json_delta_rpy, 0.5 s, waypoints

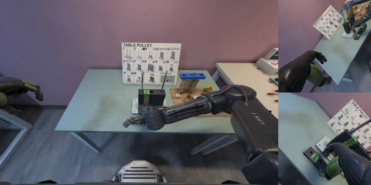R 380 -20 42, 3 -2 -100, 97 23 2, 51, tips 15 14 124, 24 80 125, 7 80 125, -10 40 66, -21 39 60. L 312 394 277, 0 0 -100, -90 43 0, 53, tips 15 -13 125, 24 -80 125, 6 -81 125, -10 -40 66, -21 -40 59. Base. Head 0 49. Camera 99 2 582, 66 0 -75, 0 -100 0

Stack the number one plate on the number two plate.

{"right": {"position": {"x": 1.3, "y": 3.5, "z": -29.6}, "thumb": {"thumb_x": -0.1, "thumb_y": 0.1, "thumb_z": 0.0}, "index": {"index_x": 0.0, "index_y": 0.7, "index_z": 0.0}, "middle": {"middle_x": 0.0, "middle_y": -0.1, "middle_z": 0.0}, "ring": {"ring_x": 0.0, "ring_y": 0.0, "ring_z": -0.6}, "little": {"little_x": -0.2, "little_y": 0.0, "little_z": -0.3}}, "left": {"position": {"x": -0.2, "y": 0.3, "z": 0.0}, "rotation": {"roll": 0.0, "pitch": -0.1, "yaw": 0.0}, "thumb": {"thumb_x": 0.0, "thumb_y": -0.1, "thumb_z": 0.0}, "index": {"index_x": 0.0, "index_y": 0.1, "index_z": 0.0}, "middle": {"middle_x": 0.0, "middle_y": -0.5, "middle_z": 0.0}, "ring": {"ring_x": -0.1, "ring_y": 0.0, "ring_z": -0.5}, "little": {"little_x": 0.3, "little_y": 0.0, "little_z": 0.1}}, "base": {"forward": 0.1, "left": 0.0, "turn_left": 0.0}}
